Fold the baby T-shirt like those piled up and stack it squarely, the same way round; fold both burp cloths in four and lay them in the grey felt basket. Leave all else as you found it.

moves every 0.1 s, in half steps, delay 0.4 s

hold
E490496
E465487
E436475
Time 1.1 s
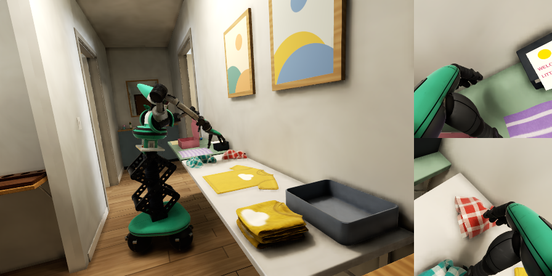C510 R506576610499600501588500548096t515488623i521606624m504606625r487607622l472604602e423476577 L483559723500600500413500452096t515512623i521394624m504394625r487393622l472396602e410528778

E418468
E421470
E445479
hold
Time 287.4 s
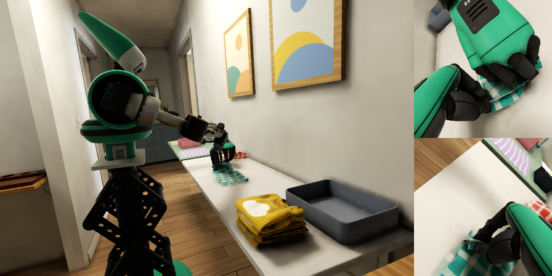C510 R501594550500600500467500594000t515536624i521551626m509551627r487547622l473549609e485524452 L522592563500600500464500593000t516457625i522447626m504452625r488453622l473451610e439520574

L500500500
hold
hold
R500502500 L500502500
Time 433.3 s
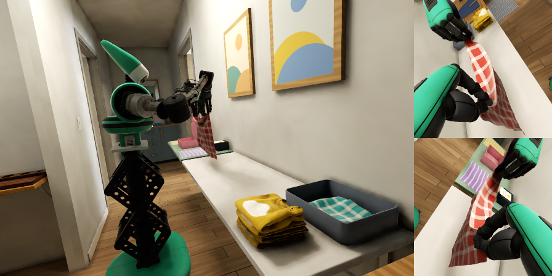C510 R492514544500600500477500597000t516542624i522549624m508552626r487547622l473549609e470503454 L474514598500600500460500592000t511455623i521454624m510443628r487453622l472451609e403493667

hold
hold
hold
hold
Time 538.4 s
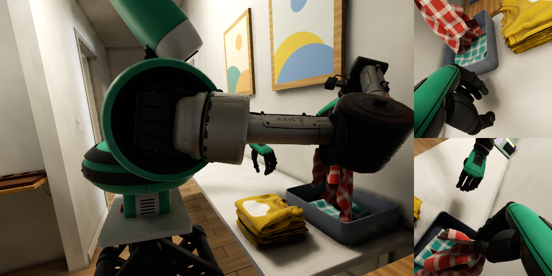C510 R595537409500600500469500595000t515539625i521551626m503547625r487547622l473549609e559518325 L553578459500600500439500579030t515476624i521431625m504431626r487430621l473428609e461519506

R500470500
R500484500
hold
hold
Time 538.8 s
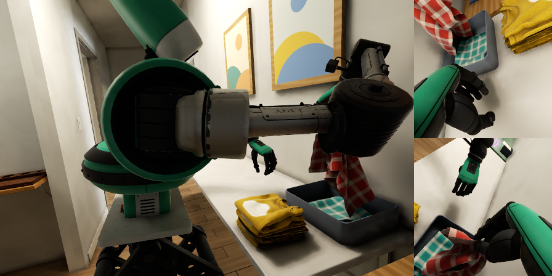C510 R595527409500600500469500595000t515539625i521551626m503547625r487547622l473549609e560512327 L553578460500600500439500579030t515476624i521431625m504431626r487430621l473428609e461519506

hold
hold
hold
hold
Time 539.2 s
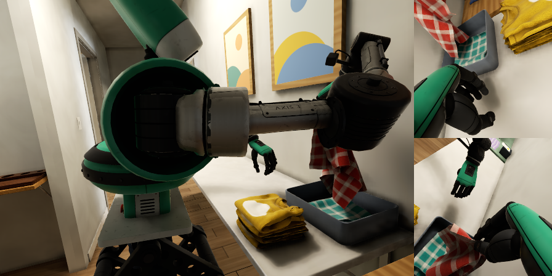C510 R595524409500600500469501595000t515539625i521551626m503547625r487547622l473549609e560510328 L553578459500600500439500579030t515476624i521431625m504431626r487430621l473428609e461519506

hold
hold
hold
hold
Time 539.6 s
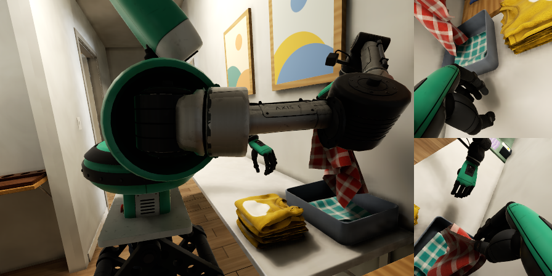C510 R595524409500600500469501595000t515539625i521551626m503547625r487547622l473549609e560510328 L553578459500600500439500579030t515476624i521431625m504431626r487430621l473428609e461519506

hold
hold
hold
hold
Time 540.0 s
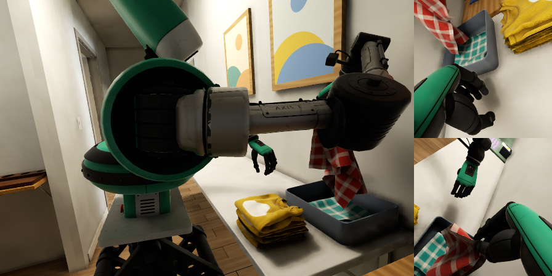C510 R595524409500600500469501595000t515539625i521551626m503547625r487547622l473549609e560510328 L553578459500600500438500579030t515476624i521431625m504431626r487430621l473428609e461519506

hold
hold
hold
hold
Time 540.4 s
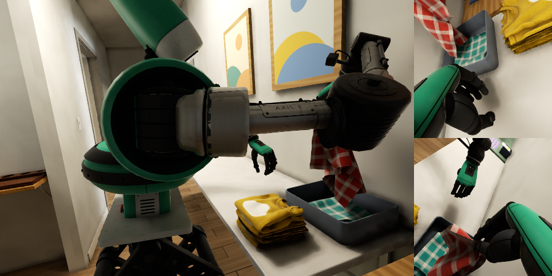C510 R595524409500600500469501595000t515539625i521551626m503547625r487547622l473549609e560510328 L553578459500600500439500579030t515476624i521431625m504431626r487430621l473428609e461519506

hold
hold
hold
hold
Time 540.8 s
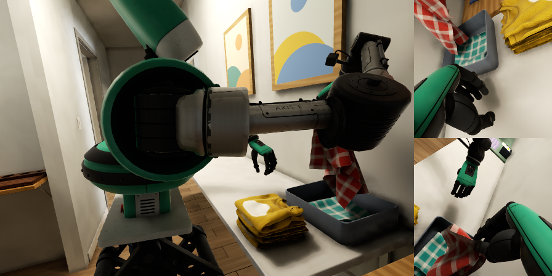C510 R595524409500600500469501595000t515539625i521551626m503547625r487547622l473549609e560510328 L553578459500600500439500579030t515476624i521431625m504431626r487430621l473428609e461519506

hold
hold
hold
hold
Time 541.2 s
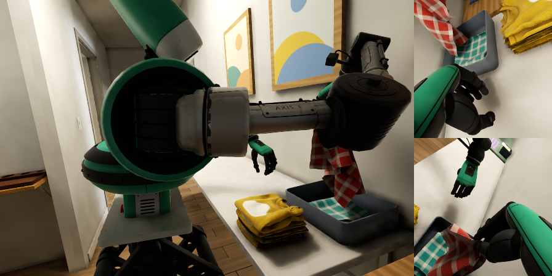C510 R595524409500600500469501595000t515539625i521551626m503547625r487547622l473549609e560510328 L553578459500600500439500579030t515476624i521431625m504431626r487430621l473428609e461519506

hold
hold
hold
hold
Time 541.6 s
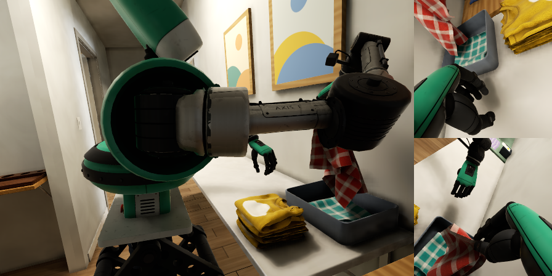C510 R595524409500600500469501595000t515539625i521551626m503547625r487547622l473549609e560510328 L553578459500600500439500579030t515476624i521431625m504431626r487430621l473428609e461519506

hold
hold
hold
hold
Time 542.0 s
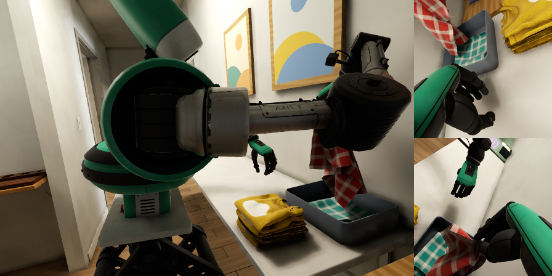C510 R595524409500600500469501595000t515539625i521551626m503547625r487547622l473549609e560510328 L553578459500600500439500579030t515476624i521431625m504431626r487430621l473428609e461519506

R500496500 L500498500
R500484500e495498509 L500486500e497504497
R498466499501500498500e490494520 L500466500e492500491
R496452499e485480527 L498452499501500498500e491492489
R496448499e485470529 L498450499e493486488
R498454499e485468527 L498454499e497488489
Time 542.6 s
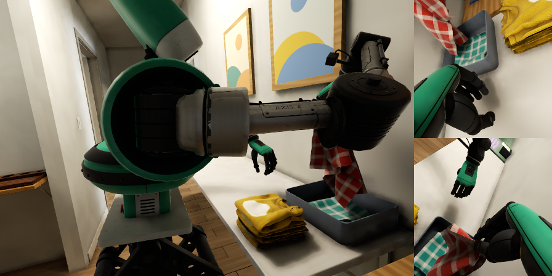C510 R595523409500600499469501595000t515539625i521551626m503547625r487547622l473549609e560510328 L553577460500600500439500579030t515476624i521431625m504431626r487430621l473428609e461519506

R502462501e486472525 L500460500e498492487
R504478501e487478521 L502476501499500502500e498498485
R502492501499500502500e491494516 Le500510487
R500502500
